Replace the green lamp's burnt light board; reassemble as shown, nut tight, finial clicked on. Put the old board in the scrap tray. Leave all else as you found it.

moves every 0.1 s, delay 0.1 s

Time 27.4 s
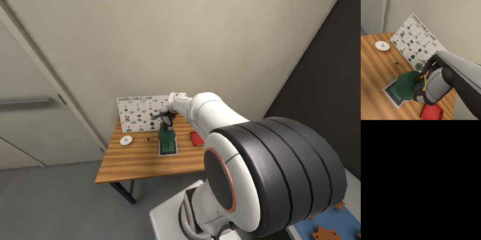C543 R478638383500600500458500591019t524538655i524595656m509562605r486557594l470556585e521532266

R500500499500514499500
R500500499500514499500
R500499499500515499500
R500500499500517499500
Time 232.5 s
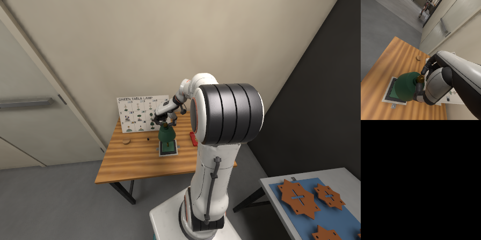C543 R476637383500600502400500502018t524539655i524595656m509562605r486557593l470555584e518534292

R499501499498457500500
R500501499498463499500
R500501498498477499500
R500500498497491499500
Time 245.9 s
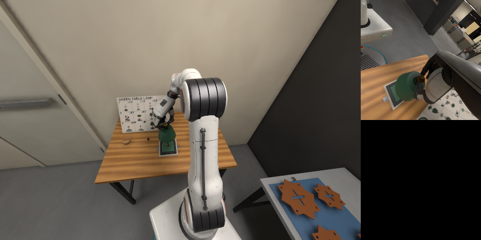C543 R476638383500600500424500435011t524543655i525590657m509562605r486557594l470556584e513541313

Rt500500499i500499499
Rt500504499i500497498m500500497r500500498l501500498
Rt501507498i501495497m500500495r500500496l501501496
Rt501505499r500500496
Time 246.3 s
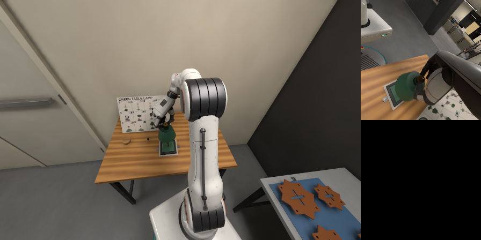C543 R476638383500600500424500435012t524542654i525588657m509562605r486557593l470556584e513541313

R501499499500506500500t501505499i501494498m500500495r500500496l501501496
R502499499500519500500m500500496r500500496l501501497
R503499500500531500500t501506498i501494497m500500496r500500496l501501497
R503498500500540500500m500500496r500501496l500501497
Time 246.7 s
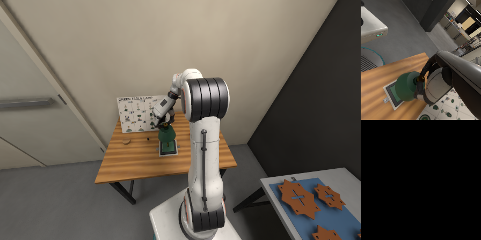C543 R476638383500600500416500445009t524544654i525587656m509562598r486557588l470557579e514540310

R503498499501545501500i501493497m500500496r500501496l500500497
R503498498501546501500m500500496r500501496l500501497
R504498498501545500500m500500496r499501496l500501497
R503498498502541500500
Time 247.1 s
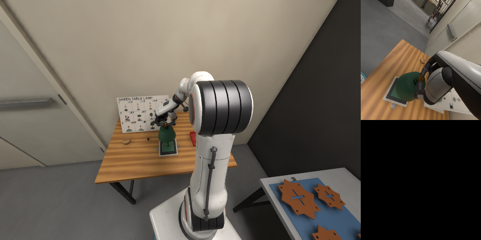C543 R476638383501600498400501506009t524544654i525587656m509562593r486558583l470558575e518534293

R502498497502537500500m500501497r499502498l500501498
R502498497502533500500
R502498498502530500500
R502498498502526500500i501494498m500501500r500502499
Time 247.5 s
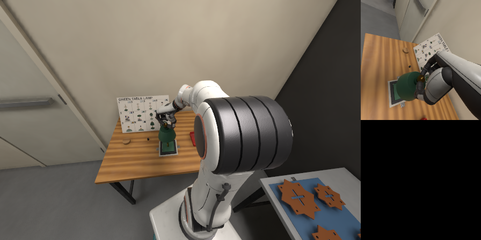C543 R477638383500600498419501559009t524544654i525587656m509563589r486559580l469559573e519532276

R501498497501522500500
R501499498501520499500
R501499499501518499500
R500499498501516500500
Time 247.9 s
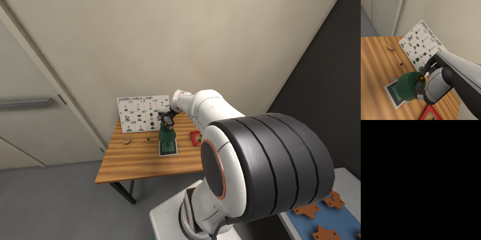C543 R477638382500600499445501583010t524544654i525587656m509564589r486561579l469559572e521532267

R500499498501514500500
R500499498500514499500
R501499498500514499500
R501499499500514499500
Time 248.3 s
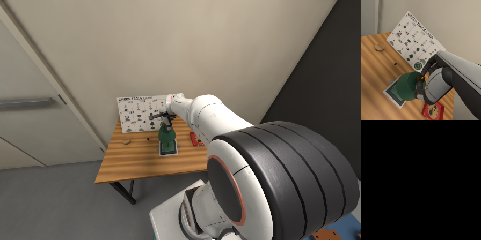C543 R477638382500600500465500594010t524544654i525587656m509564589r486561579l469559572e522533264

R500499499500515499500
R500500499500516500500
R500500498500518500500
R500500497499521499500
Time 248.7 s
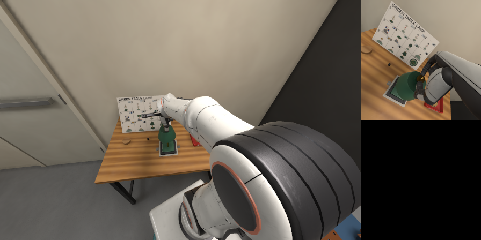C543 R477638382499600500488500599010t524544654i525587656m509564589r486561579l469559572e524533263

R500500498499526499500
R499500498500532499500
R499501498500537499500
R498501498499543499500
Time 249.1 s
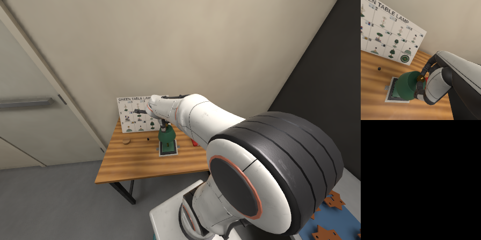C543 R477638381499600500526500596010t524544654i525587656m509564589r486561579l469559572e523532268

R498501498498548499500
R497501497498550499500
R497501497497551499500
R497502498497552499500
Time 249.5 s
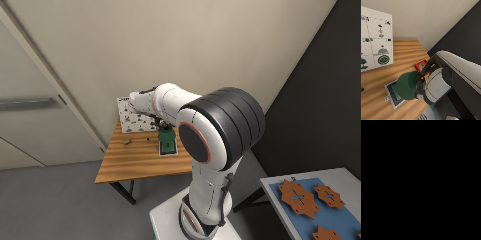C543 R477638381499600502582500557010t524544654i525587657m509564589r486561579l469559572e512533283

R497502499497552499500
R497502499497553500500
R497502499498553501500
R497501499498552501500
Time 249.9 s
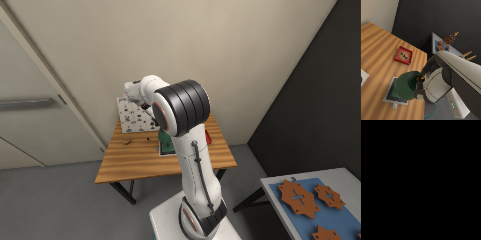C543 R476638381500600502598500481010t525544654i525587656m509564589r486561579l469559572e499539303

R498501499498552501500
R498501500498552502500
R499500500498552502500
R499500501498550502500
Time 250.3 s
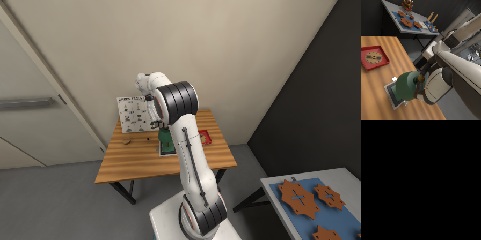C543 R476638382502600502555500417010t525544654i525586656m509564589r486561579l469559572e497547317

R499500501499546502500
R500499500500538503500
R500499500500528503500
R500499499500514502500
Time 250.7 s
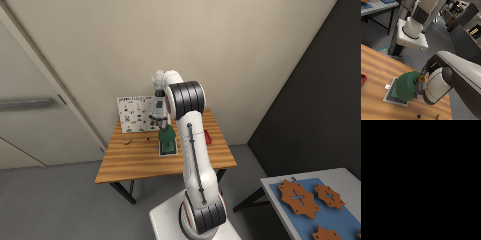C543 R476638382502600500490500400010t524544654i525586656m509564589r486561579l469559572e504548322

R499499499
R499499499501500502500
hold
hold
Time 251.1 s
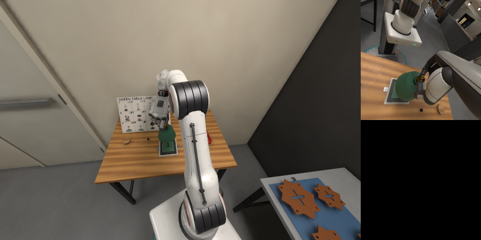C543 R475638382501600500478500402010t524544654i525586656m509564589r486561579l469559572e505547321

hold
Ri501495498
Rt500502499i500498499
Rt500499500i500501500
hold
Rt500498500i500502500
Rt500498500i500502500
Rt500497500i500503500
hold
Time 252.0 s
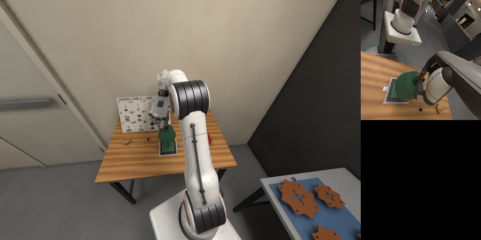C543 R475638382500600500478500402014t524541654i525588656m509564589r486561579l469559572e506547321

Rt500499500i499503500m500499505r500499502l500499502
Rt500501500m500498510r500497509l501497508
Rm500497511r500499507l500498505
R501499499500495500500t500499501i500503500m500499510r500499504l501497505
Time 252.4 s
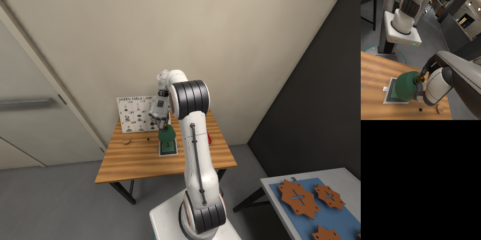C543 R475638382500600500478500402017t524539654i524592656m509563594r486559582l469558575e506547321

R502499498500488500500m500500506r500497505l501498504
R501500497500479500500r500497505
R501500497500471500500m500501502r500499506
R500500498500462500500r500500503l500500502
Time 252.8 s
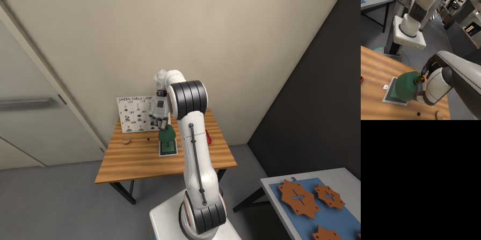C543 R475638382500600500496500400018t524539655i524595657m509561604r486556590l470555582e504548321

R501500498501453499500r500501502
R501500497501447499500l500501502
R501500497500446499500
R502499498501446498500
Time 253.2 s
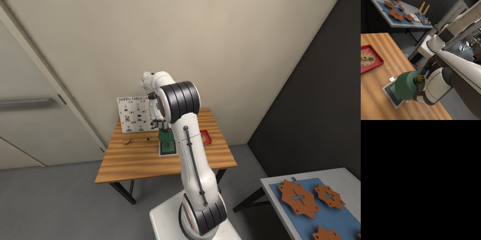C543 R476638381498600500559501419019t524538655i524595657m509562605r486557594l469555584e498546317

R502499499501446498500
R502498499501446499500
R503498499501446500500
R503498499501446500500
